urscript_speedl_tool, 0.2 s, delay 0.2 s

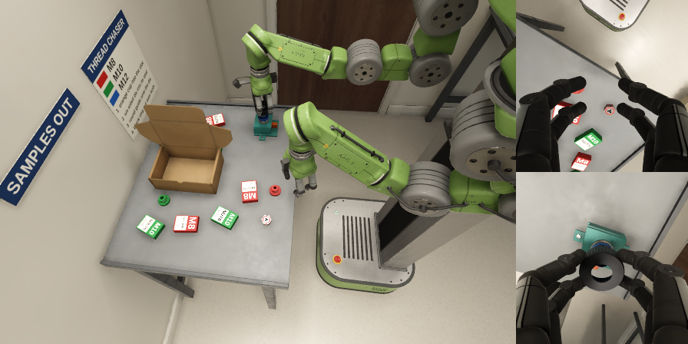R -34 735 726, 0 100 0, -21 0 98, 35, tips 19 -26 146, 18 26 146, -18 26 146, -18 -27 146. L 67 718 405, 0 100 0, 39 0 -92, 38, tips 18 27 146, 18 -27 146, -18 -28 147, -18 28 147. Camera 1703, -6 85 52, 100 7 0

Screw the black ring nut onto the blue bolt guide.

speedl(in_tool([-0.001, 0.000, 0.054, 0.00, 0.00, 0.00]), a=5) # right
rq_move(213) # right
set_thumb([0.000, 0.000, 0.000]) # right
set_index([0.000, 0.000, 0.000]) # right
set_middle([0.000, 0.000, 0.000]) # right
set_ring([0.000, 0.000, 0.000]) # right
speedl(in_tool([0.000, 0.000, 0.000, 0.00, 0.00, 0.00]), a=5) # left
rq_move(179) # left
set_thumb([0.000, 0.000, 0.000]) # left
set_index([0.000, 0.000, 0.000]) # left
set_middle([0.000, 0.000, 0.000]) # left
set_ring([0.000, 0.000, 0.000]) # left
